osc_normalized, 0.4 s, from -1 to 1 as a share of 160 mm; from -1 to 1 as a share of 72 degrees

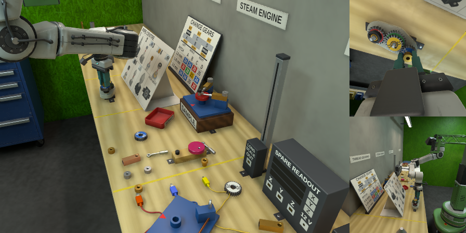R 588 495 81, 0 0 -100, 52 -85 0, 24. Base. Camera 477 -788 683, 29 79 -54, 94 -34 0

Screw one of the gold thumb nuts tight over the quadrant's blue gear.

[-0.004, 0.003, -0.003, 0.000, 0.000, -0.667, 0.73, 0.000, 0.000, 0.000]
